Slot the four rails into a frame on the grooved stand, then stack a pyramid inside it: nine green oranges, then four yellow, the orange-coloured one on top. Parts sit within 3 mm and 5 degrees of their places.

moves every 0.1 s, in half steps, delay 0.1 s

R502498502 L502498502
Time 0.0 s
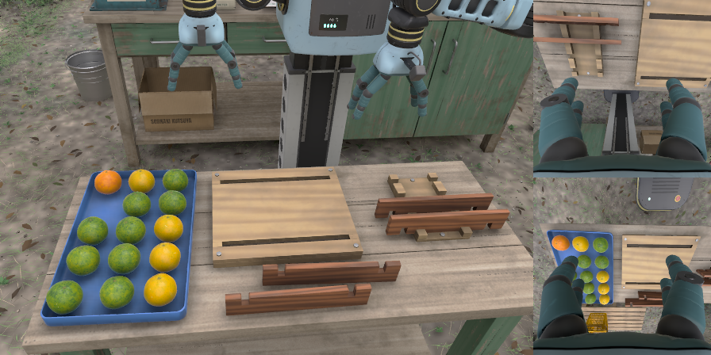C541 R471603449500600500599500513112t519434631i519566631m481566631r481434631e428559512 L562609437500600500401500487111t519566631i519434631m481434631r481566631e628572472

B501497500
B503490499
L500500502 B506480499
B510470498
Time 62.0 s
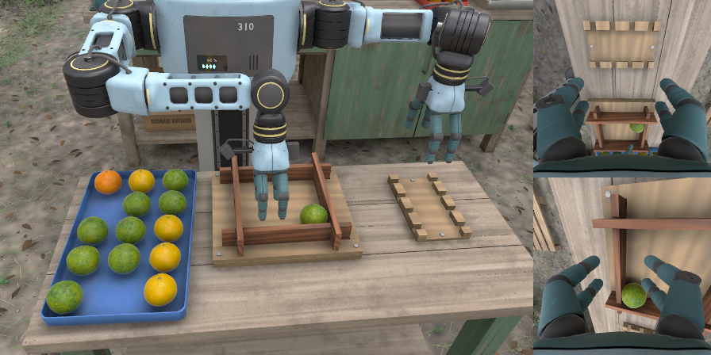C541 R503644402503597474490526596057t519463631i519537631m481537631r481463631e427593423 L584622430500600500511500401099t519558631i519442631m481442631r481558631e607591499

R357498434514500503500
R357498434512500503500
R359496434512500503500
R358496436512500503500
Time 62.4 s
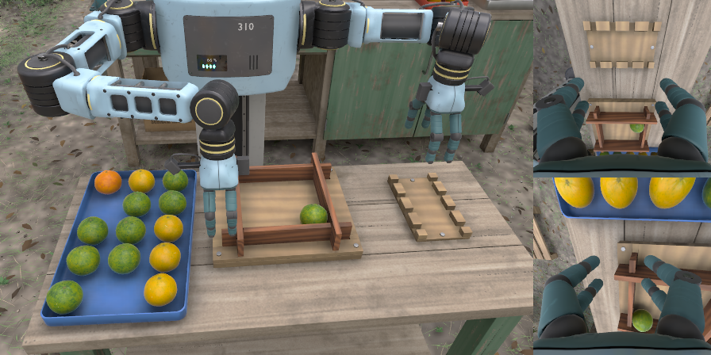C541 R480644391503598481489519598057t519463631i519537631m481537631r481463631e408594424 L584622430500600500511500401099t519558631i519442631m481442631r481558631e607591499

R358496436512500503500
R358496436512500503500
R358498436510502502500
R358498436510502502500
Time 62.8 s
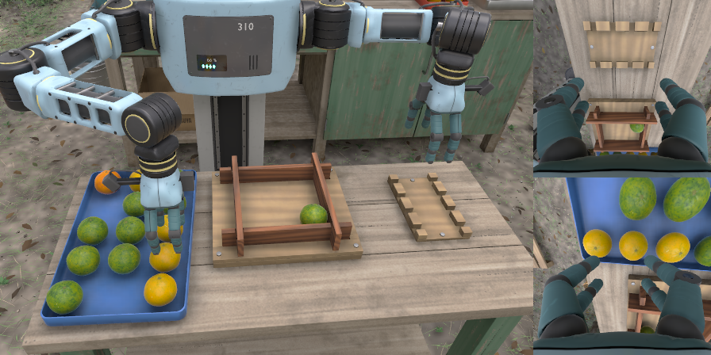C541 R457644381502599488489512599057t519463631i519537631m481537631r481463631e394594428 L584622430500600500511500401099t519558631i519442631m481442631r481558631e607591499

R358498436510500502500
R360496436512500503500
R362498437512500503500
R370512440510500502500
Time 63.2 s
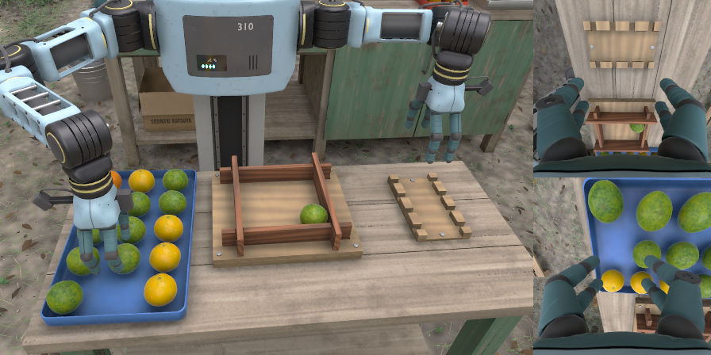C541 R435643370501600495489505599057t519463631i519537631m481537631r481463631e386594432 L584622430500600500511500401099t519558631i519442631m481442631r481558631e607591499

R383528445508500502500
R416544463505500503500
R449550479
R479542491
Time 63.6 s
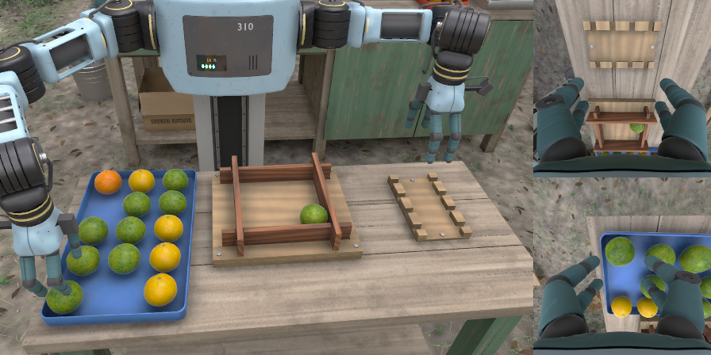C541 R417648362501600500489500599057t519463631i519537631m481537631r481463631e385595432 L584622430500600500511500401099t519558631i519442631m481442631r481558631e607591499

R492528498
hold
R500504502
hold
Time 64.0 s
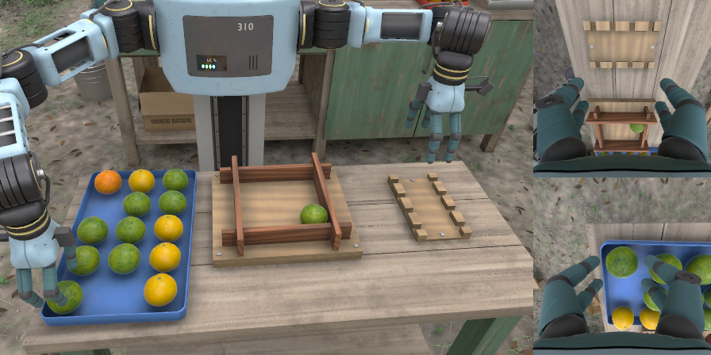C541 R416653361500600500489500599057t519463631i519537631m481537631r481463631e386597432 L584622430500600500511500401099t519558631i519442631m481442631r481558631e607591499

hold
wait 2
R502512502t500505500i500495500m500495500r500505500
R503526503
R505538503t500505500i500495500m500495500r500505500
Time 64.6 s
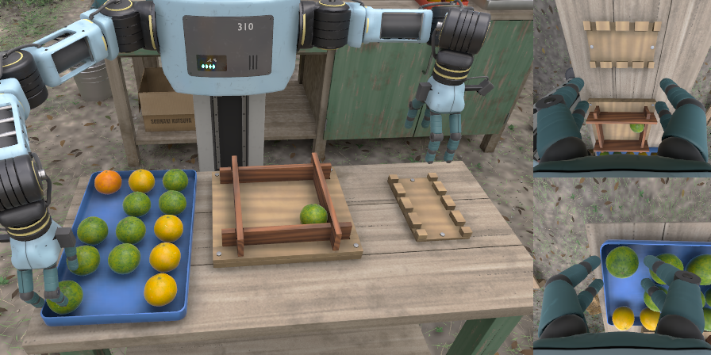C541 R416654361500600500489500599051t519467631i519534631m481534631r481466631e386598432 L584622430500600500511500401099t519558631i519442631m481442631r481558631e607591499

R503542503t500505500i500495500m500495500r500505500
R502534502t500505500i500495500m500495500r500505500
R500524502t500504500i500495500m500495500r500505500
Rt500504500i500495500m500495500r500505500
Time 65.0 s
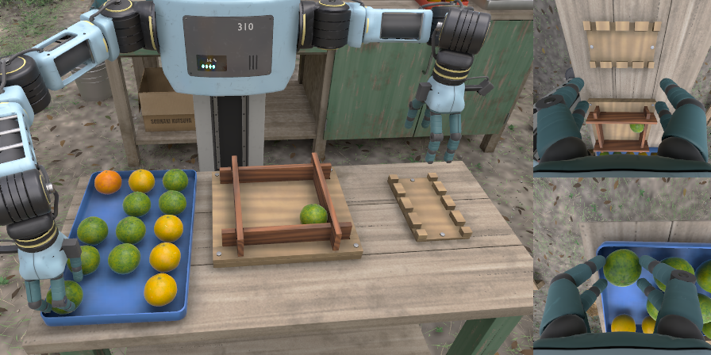C541 R417660361500600500489500599041t519472631i519529631m481529631r481471631e387600432 L584622430500600500511500401099t519558631i519442631m481442631r481558631e607591499

Rt500500501i500499500m500499500r500500501
Rt500503500i500494499m500494499r500505499
Rt500507499i500489498m500489498r500510498
Rt500509498i500486497m500486497r500514497
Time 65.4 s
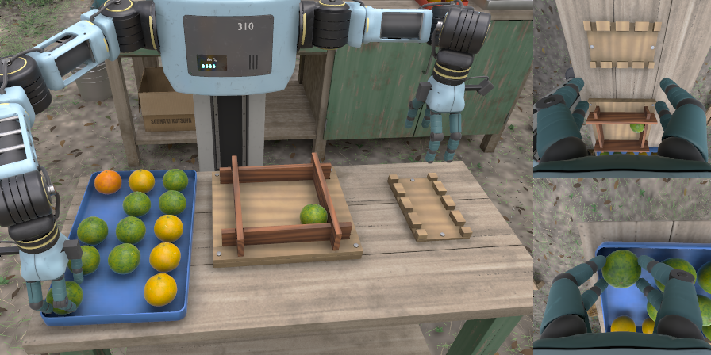C541 R417660361500600500489500599040t519472631i519528631m481528631r481472631e387601432 L584622430500600500511500401099t519558631i519442631m481442631r481558631e607591499

Ri500487497m500487497r500513497
R500492502
R500474502
R502442502
R505408505
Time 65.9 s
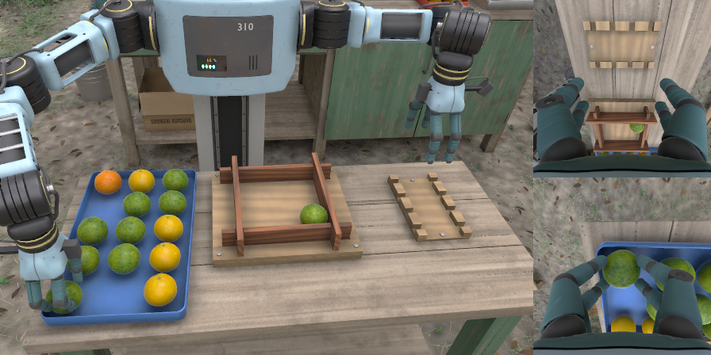C541 R417657361500600500489500599036t519474631i519526631m481526631r481474631e386599432 L584622430500600500511500401099t519558631i519442631m481442631r481558631e607591499

R524396520496500499500
R555406537494500499500
R586432554490500498500e488472508 Le501502496
R606460566488500497500
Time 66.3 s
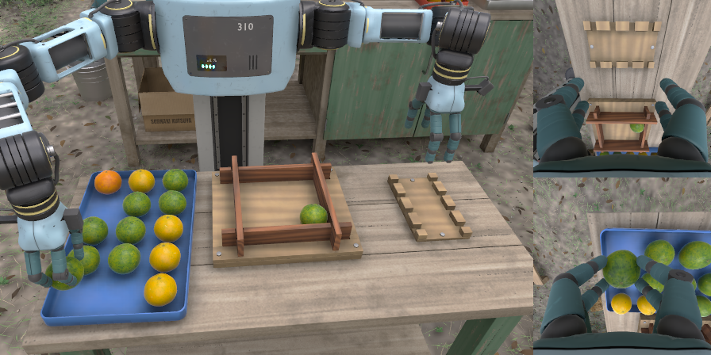C541 R422644364500600497489503599036t519474631i519526631m481526631r481474631e385595432 L584622430500600500511500401099t519558631i519442631m481442631r481558631e607591499

R617480573488500497500
R622490576488500497500
R624494579488500497500
R626496579486500497500
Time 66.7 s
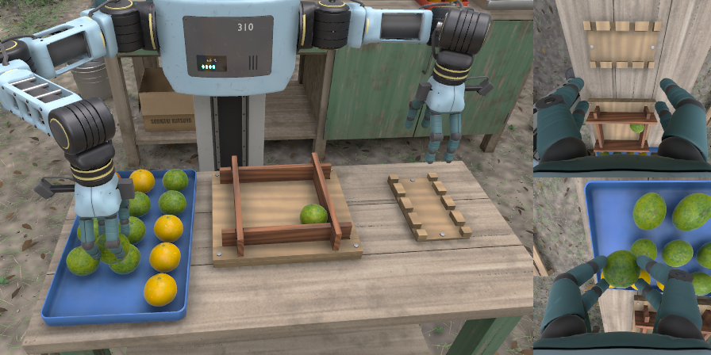C541 R443640376500599489489511599036t519474631i519526631m481526631r481474631e385593432 L584622430500600500511500401099t519558631i519442631m481442631r481558631e607591499

R626496579486500497500
R626496577486500497500
R624496577488500497500
R624496577488500497500e572490471
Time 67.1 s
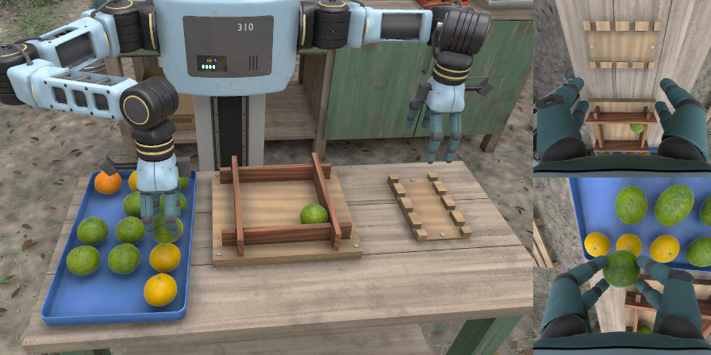C541 R461639387501598482490518598036t519474631i519526631m481526631r481474631e390593430 L584622430500600500511500401099t519558631i519442631m481442631r481558631e607591499

R622496576486500497500
R622496578486500497500
R622496578486498497500
R620498576486498497500
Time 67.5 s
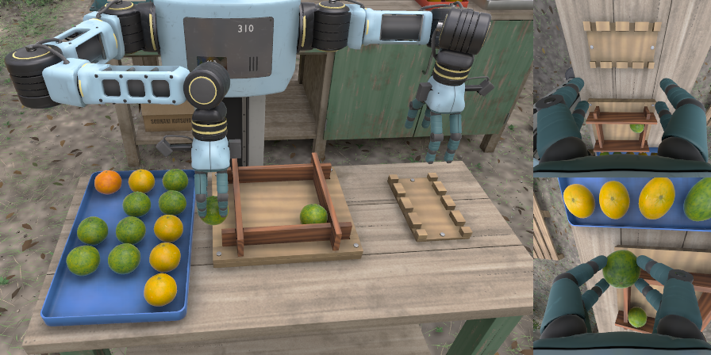C541 R481639398502597475490525596036t519474631i519526631m481526631r481474631e403591425 L584622430500600500511500401099t519558631i519442631m481442631r481558631e607592499

R604518566488498497500
R578550546491500496500
R546570524495500497500
R517572508
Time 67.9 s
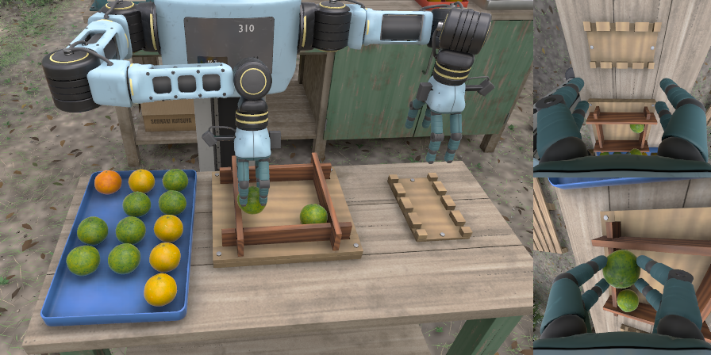C541 R498643408503595468490532594036t519474631i519526631m481526631r481474631e419591422 L584622430500600500511500401099t519558631i519442631m481442631r481558631e607592499

R500560500
R493548496
R494536499
R496520499
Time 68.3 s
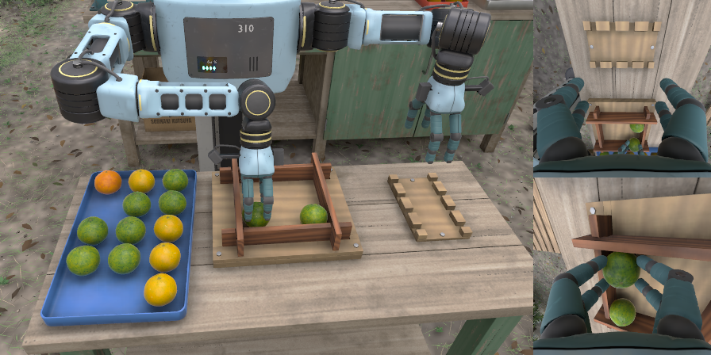C541 R499653408503595468490532594036t519474631i519526631m481526631r481474631e421596422 L584622430500600500511500401099t519558631i519442631m481442631r481558631e607592499

hold
hold
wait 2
Rt500504499i500494499m500494499r500506499
R497496503t500499500i500499500m500499500r500499500
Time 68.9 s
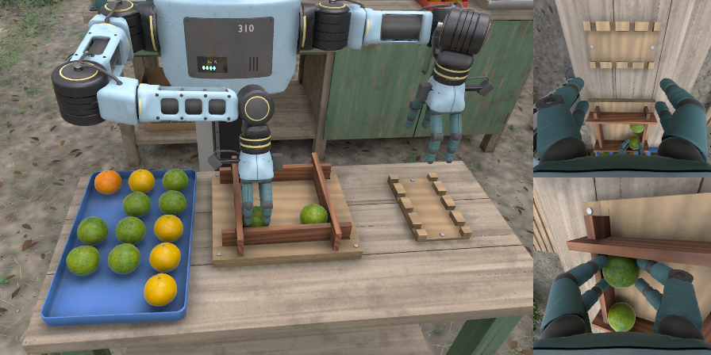C541 R499655407503595468490532594036t519474631i519526631m481526631r481474631e421597422 L584622430500600500511500401099t519558631i519442631m481442631r481558631e607592499

R497490503t500498500i500502500m500502500r500498500
R496484507t500496500i500504500m500504500r500496500
R497468512t500491500i500510500m500510500r500491500
R494450519
R477426520502500500500
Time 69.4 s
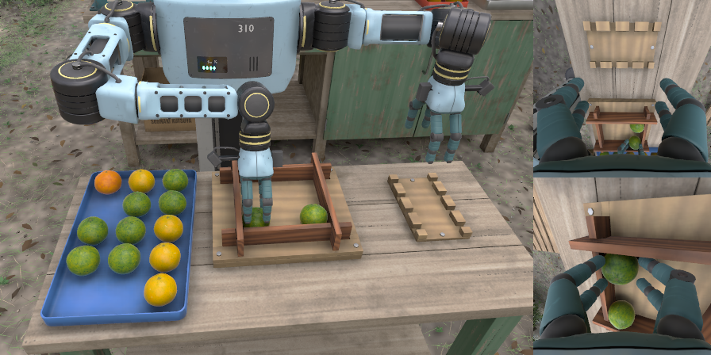C541 R499652408504595468490532594050t519467631i519533631m481533631r481467631e420595422 L584622430500600500511500401099t519558631i519442631m481442631r481558631e607592499

R453416516504500501500
R421438497508500502500i500501500m500501500
R393470476512500501500
R376500458514500501500
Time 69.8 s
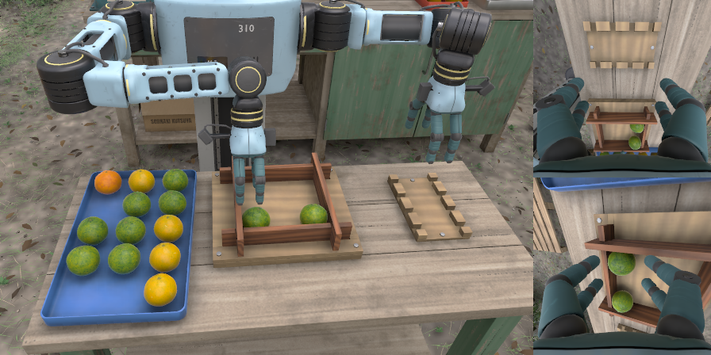C541 R493641410503595469490531595057t519463631i519537631m481537631r481463631e415591423 L584622430500600500511500401099t519558631i519442631m481442631r481558631e607592499

R368514450516500502500
R368522450516500503500
R368522450516500503500e403508542
R368522450516500503500
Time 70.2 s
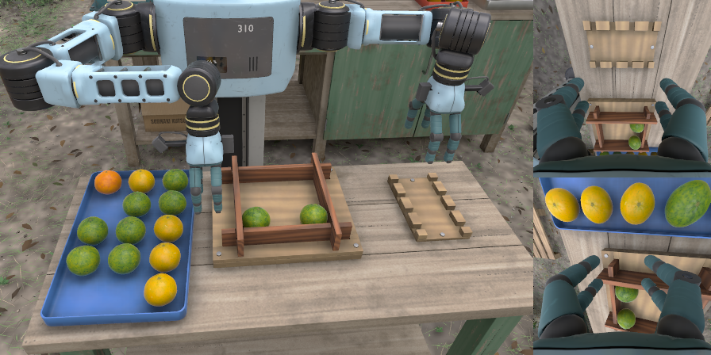C541 R473642403503597477490523597058t519463631i519537631m481537631r481463631e396593427 L584622430500600500511500401099t519558631i519442631m481442631r481558631e607592499

R368522450516500503500
R366522450516502503500
R368522448514502503500
R368522448514500503500
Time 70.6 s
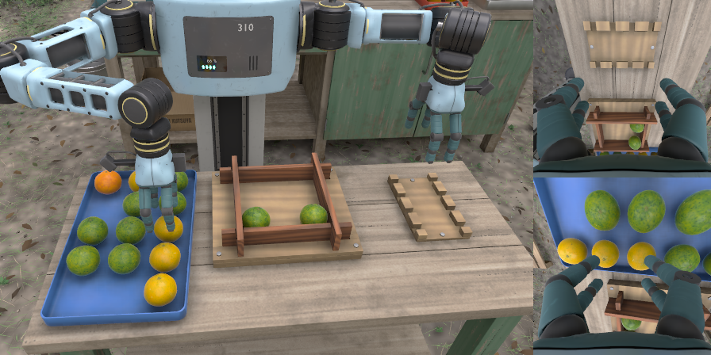C541 R452646395502599486489514598058t519463631i519537631m481537631r481463631e381595435 L584622430500600500511500401099t519558631i519442631m481442631r481558631e607591499

R370522451514500503500
R375520454514500503500
R385518456512500503500
R407514465510500502500
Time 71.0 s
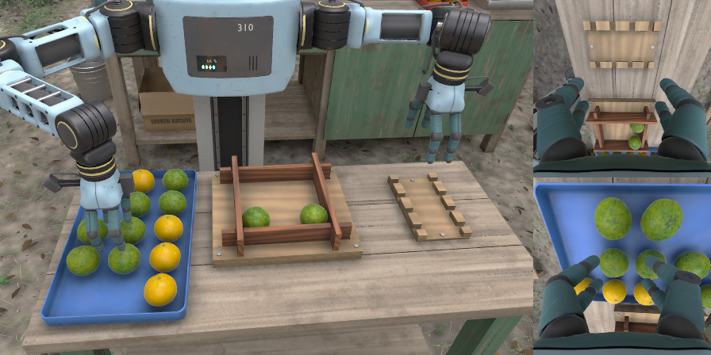C541 R431650387501600495489505599058t519463631i519537631m481537631r481463631e374596441 L584622430500600500511500401099t519558631i519442631m481442631r481558631e607591499

R432510475508500502500
R460508487
R481506494
R494504499
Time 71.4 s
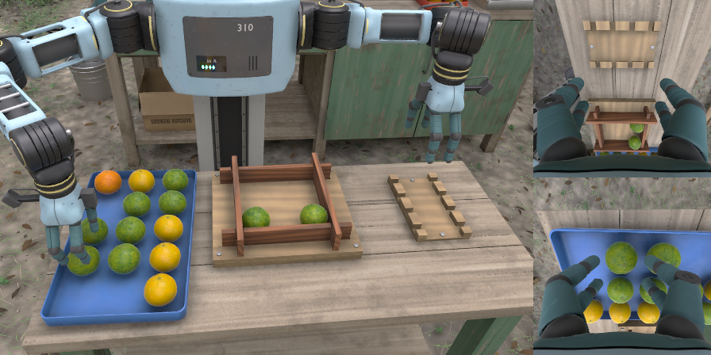C541 R418652382501600500489500599058t519463631i519537631m481537631r481463631e372597443 L584622430500600500511500401099t519558631i519442631m481442631r481558631e607591499

hold
hold
R500500502
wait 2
R502512502t500505500i500495500m500495500r500505500
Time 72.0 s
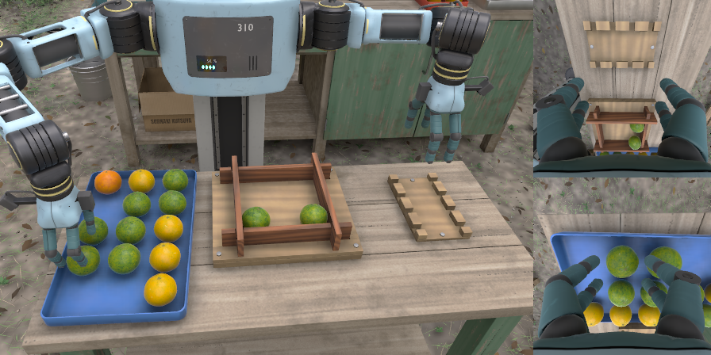C541 R417653382500600500489500599058t519463631i519537631m481537631r481463631e372597443 L584622430500600500511500401099t519558631i519442631m481442631r481558631e607591499

R502526502
R503540503t500505500i500495500m500495500r500505500
R502542502t500505500i500495500m500495500r500505500
R502534502t500505500i500495500m500495500r500505500
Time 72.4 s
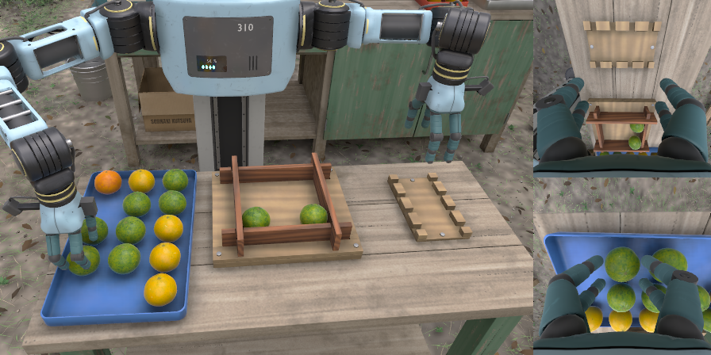C541 R418657382500600500489500599048t519468631i519532631m481532631r481468631e372598443 L584622430500600500511500401099t519558631i519442631m481442631r481558631e607591499

R499524504t500505500i500495500m500495500r500505500
Rt500505500i500495500m500495500r500505500
Rt499500500i500498500m500499500r500501500
Rt499503500i500493499m500494499r500506499
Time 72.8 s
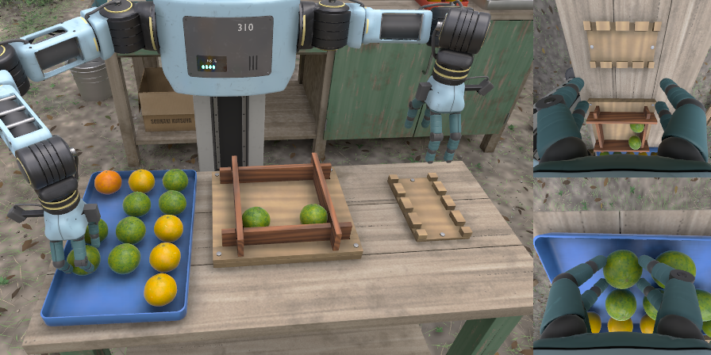C541 R418660382500600500489500599040t519472631i519529631m481529631r481472631e372600443 L584622430500600500511500401099t519558631i519442631m481442631r481558631e607591499

Rt500507498i500488497m500488497r500511497
Rt500510497i500486496m500486496r500514496
Rt500509498r500513497
R498492502
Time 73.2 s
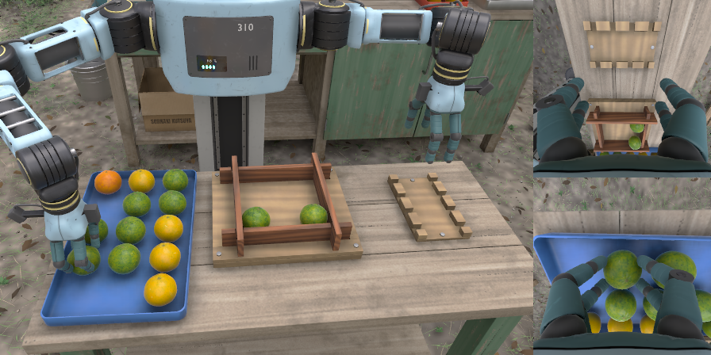C541 R418661382500600500489500599037t519474630i519527631m481527631r481473630e372600443 L584622430500600500511500401099t519558631i519442631m481442631r481558631e607591499

R498470502i500488497m500488497
R502438502e501474496
R509402504498500500500t500504499i500493498m500492498r500507498
R534392514496500499500t500505499i500492498r500508498
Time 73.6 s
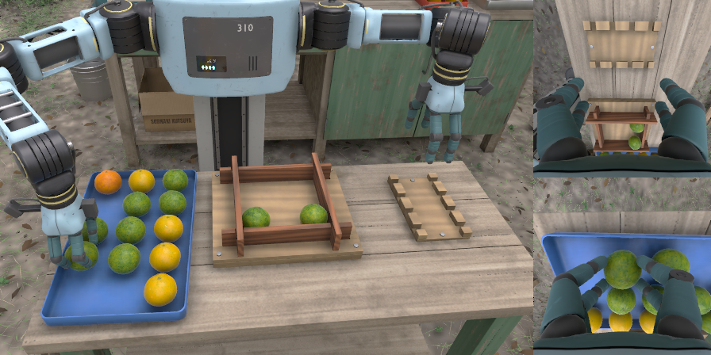C541 R418655382500600500489500599036t519474630i519526631m481526630r481474631e372598443 L584622430500600500511500401099t519558631i519442631m481442631r481558631e607591499

R570404526492500498500t500506499i500490498m500490498r500510498
R602432537490500500500t500507499i500489498m500489498r500511498
R626460542488500499500t500508498i500488497m500488497r500512497
R637478547488500499500
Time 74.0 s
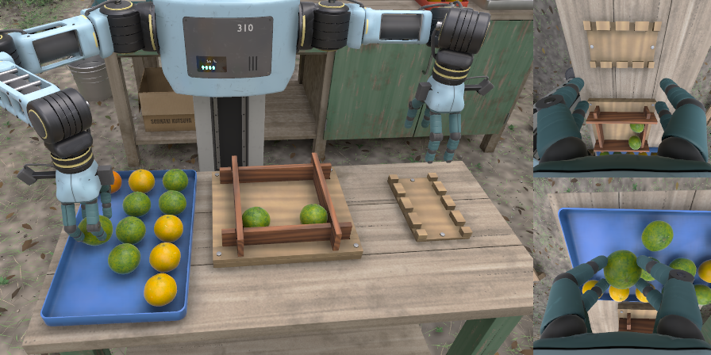C541 R429641385500600495489505599036t519474631i519526631m481527631r481474631e373593441 L584622430500600500511500401099t519558631i519442631m481442631r481558631e607592499

R641486548486500497500
R641488550486500497500e570488452
R641488550486500497500
R641490550486500497500
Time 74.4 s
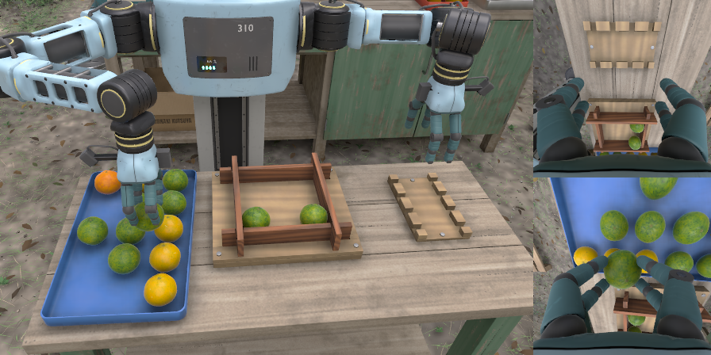C541 R452638392501599488489512599036t519475630i519526631m481527631r481474631e382592434 L584622430500600500511500401099t519558631i519442631m481442631r481558631e607592499

R643490550486500497500
R643490550486500497500
R643490550486500497500
R641490550487500495500
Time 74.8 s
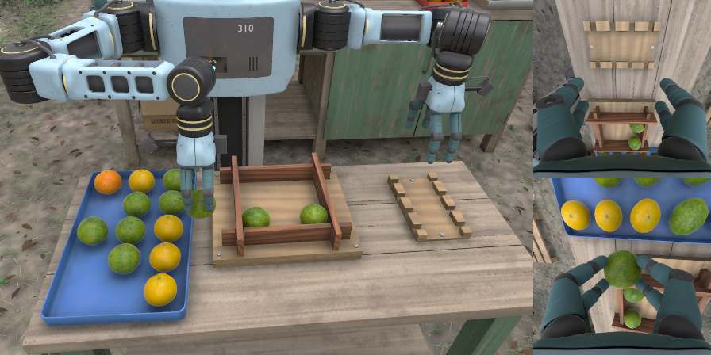C541 R475637400501598480490520597036t519475630i519526631m481527631r481474631e398590427 L584622430500600500511500401099t519558631i519442631m481442631r481558631e607592499

R641488550485500495500
R639492549484498497500
R639502547484498497500
R618528538488498497500
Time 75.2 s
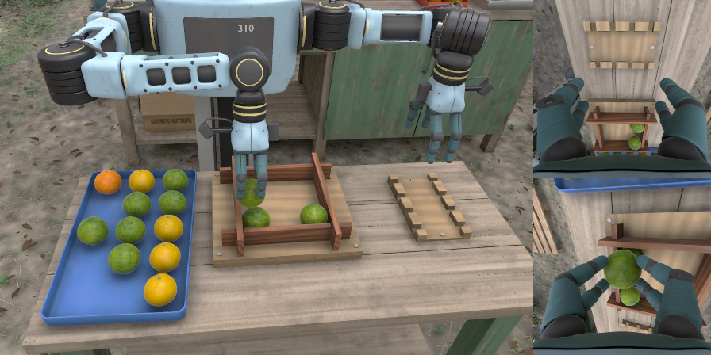C541 R499636407502596472490528596036t519475630i519526631m481527631r481474631e418588423 L584622430500600500511500401099t519558631i519442631m481442631r481558631e607592499

R587564521490500498500
R552586507
R523586497
R505572495
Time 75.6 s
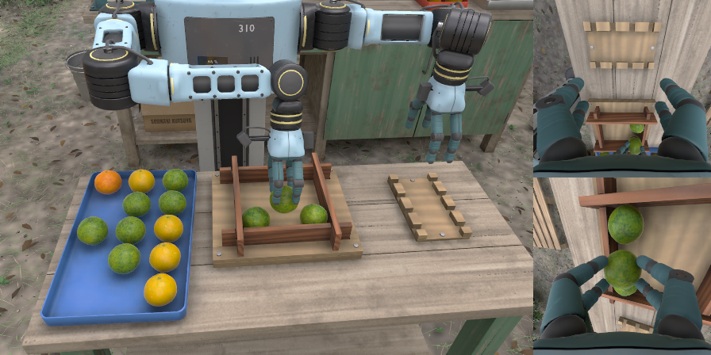C541 R513647410502595468490532594036t519475630i519526631m481527631r481474631e435592424 L584622430500600500511500401099t519558631i519442631m481442631r481558631e607592499

R499556494
R497538497
R497522497
hold
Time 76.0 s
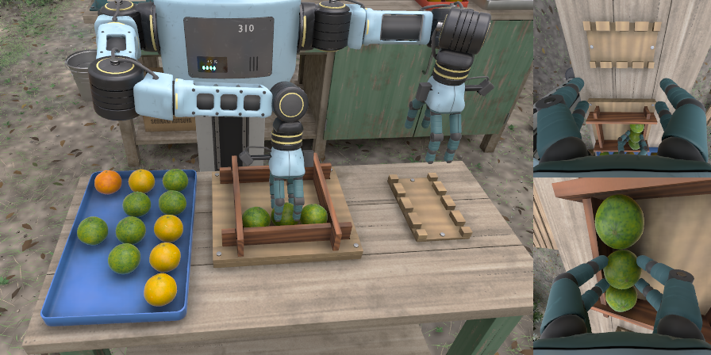C541 R514655409503594467490533594036t519475630i519526631m481527631r481474631e436596424 L584622430500600500511500401099t519558631i519442631m481442631r481558631e607592499

hold
R498498502
hold
Rt500505499i500491498m500491498r500509498
Rt500502500i500497500m500497500r500503500
R497494503t500499500i500501500m500501500r500499500
R497490505t500497500i500503500m500503500r500497500
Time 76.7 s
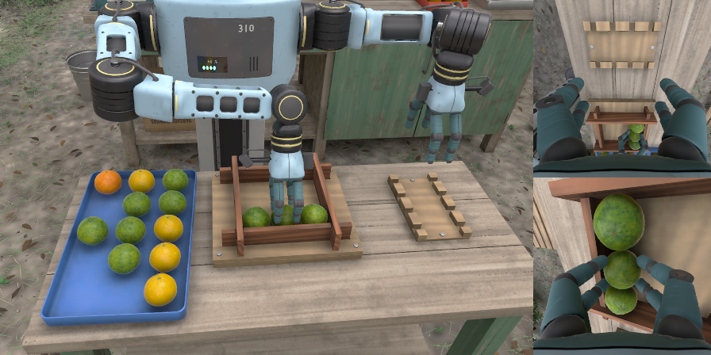C541 R514655409503594467490533594036t519474631i519527631m481527631r481474631e436596424 L584622430500600500511500401099t519558631i519442631m481442631r481558631e607592499

R496484507t500495500i500505500m500505500r500495500
R493468513t500490500i500509500m500509500r500491500
R483450521502500498500m500507500
R453440528508500500500i500505500
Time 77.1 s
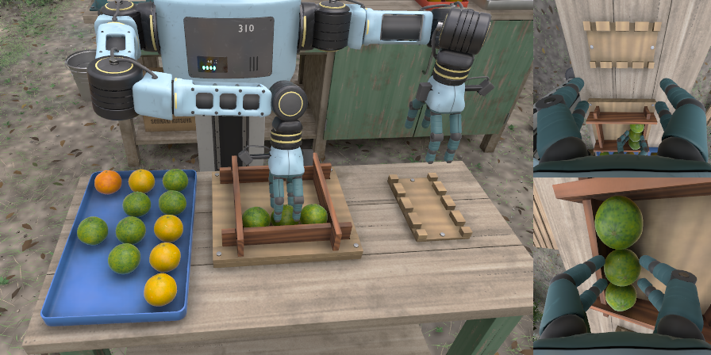C541 R513653410503594467490533594047t519468631i519532631m481532631r481469631e435595424 L584622430500600500511500401099t519558631i519442631m481442631r481558631e607592499

R417442535512500501500
R382464531518500502500
R361488527522500503500e375496499
R352506523524500503500
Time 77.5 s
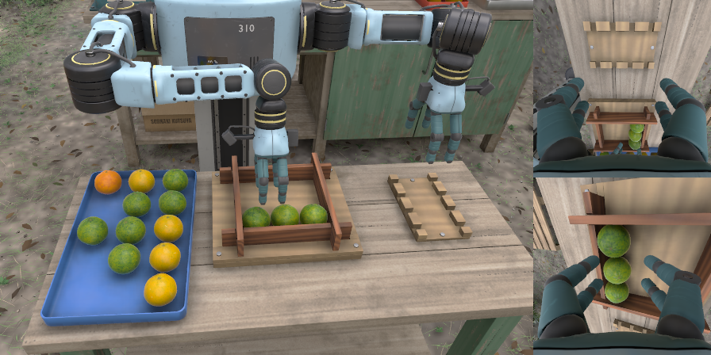C541 R503644415504596472490528595057t519463631i519537631m481536631r481464631e425591423 L584622430500600500511500401099t519558631i519442631m481442631r481558631e607592499

R348514520525500506500
R348518520525500506500
R348518522525500506500
R352518521524500503500
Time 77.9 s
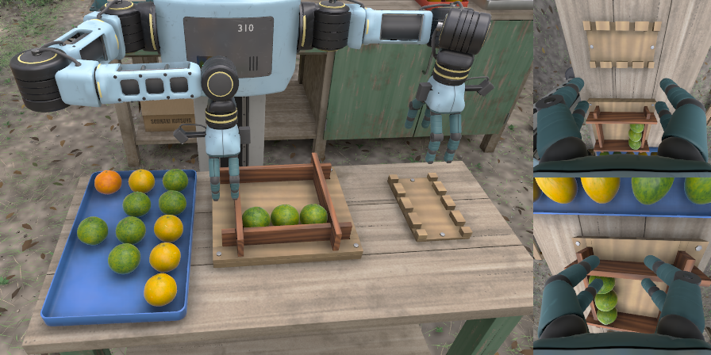C541 R480646418502599485489515598058t519463631i519537631m481536631r481463631e402593425 L584622430500600500511500401099t519558631i519442631m481442631r481558631e607592499

R362518521522500503500
R392526515518502504500
R426530510514500503500
R459528507
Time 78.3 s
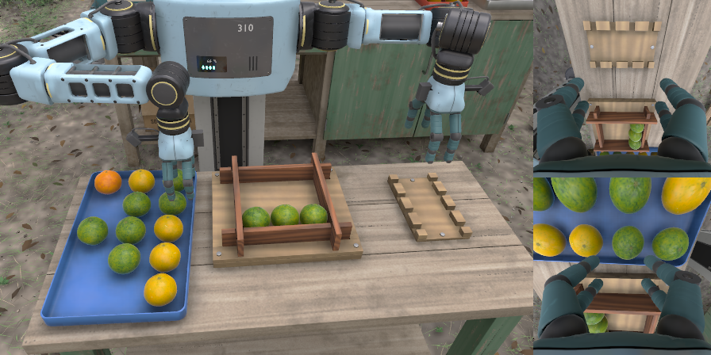C541 R456649421501600497489503599058t519463631i519537631m481536631r481463631e379596436 L584622430500600500511500401099t519558631i519442631m481442631r481558631e607592499

R483520504
R493512503
hold
hold
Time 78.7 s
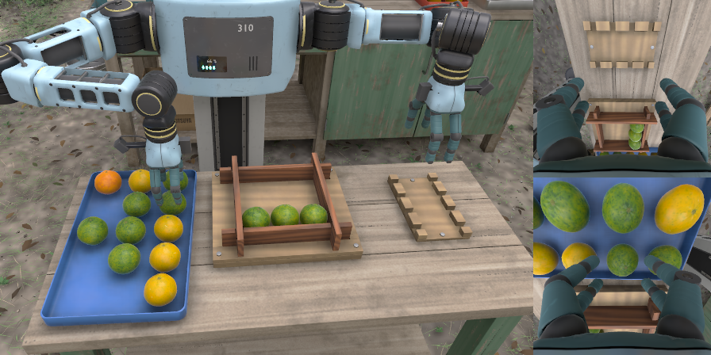C541 R453652422501600500489500599058t519463631i519537631m481536631r481463631e378597438 L584622430500600500511500401099t519558631i519442631m481442631r481558631e607592499

hold
hold
R500512502t499505500i500495500m500495500r500505500
R500526502
R499538504t500505500i500495500m500495500r500505500
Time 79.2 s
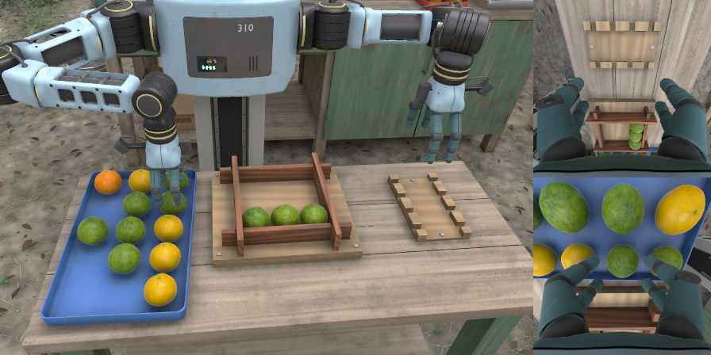C541 R453654422500600500489500599053t519465631i519535631m481535631r481465631e378598438 L584622430500600500511500401099t519558631i519442631m481442631r481558631e607592499

R499540504t500505500i500495500m500495500r500505500
R499534504t500505500i500495500m500495500r500505500
R498522502t500504500i500495500m500495500r500505500
R498512502t500504500i500495500m500495500r500505500
